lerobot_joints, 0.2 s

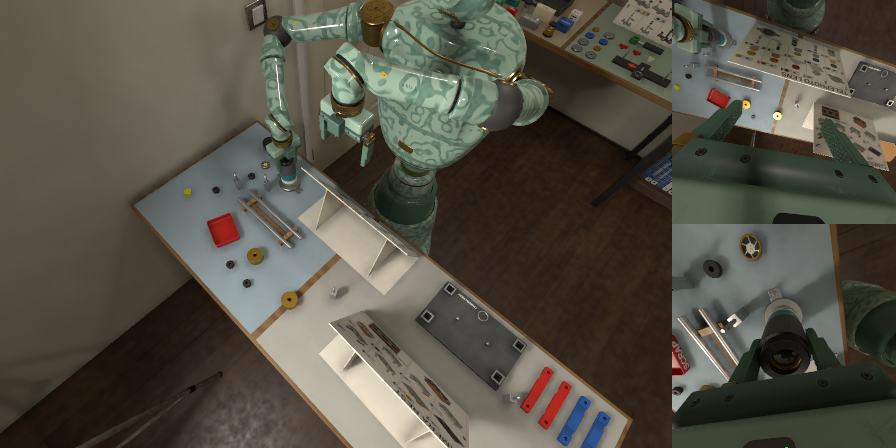R joints 77 60 -103 105 96 -78 -11, 405 -317 897, -1 1 -100, -99 15 1, 59. L joints 126 4 -101 65 163 -119 101, 476 -2 1294, 0 0 -100, 0 100 0, 110. Torso joints 411. Base. Camera 924 343 1941, -38 -30 -87, -66 75 2
{"right_j1.pos": 77.2, "right_j2.pos": 59.7, "right_j3.pos": -103.4, "right_j4.pos": 104.5, "right_j5.pos": 96.3, "right_j6.pos": -77.5, "right_j7.pos": -10.7, "right_grip.pos": 54, "left_j1.pos": 126.2, "left_j2.pos": 3.5, "left_j3.pos": -100.6, "left_j4.pos": 64.9, "left_j5.pos": 163.0, "left_j6.pos": -119.2, "left_j7.pos": 100.7, "left_grip.pos": 100, "t1.pos": 411.0, "forward.pos": 0.0, "left.pos": 0.0, "turn_left.pos": 0.0}

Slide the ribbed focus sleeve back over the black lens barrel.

{"right_j1.pos": 77.3, "right_j2.pos": 59.7, "right_j3.pos": -103.4, "right_j4.pos": 104.5, "right_j5.pos": 96.4, "right_j6.pos": -77.6, "right_j7.pos": -10.8, "right_grip.pos": 49, "left_j1.pos": 126.1, "left_j2.pos": 3.5, "left_j3.pos": -100.6, "left_j4.pos": 64.8, "left_j5.pos": 163.0, "left_j6.pos": -119.2, "left_j7.pos": 100.7, "left_grip.pos": 100, "t1.pos": 411.0, "forward.pos": -0.2, "left.pos": 0.1, "turn_left.pos": 0.0}
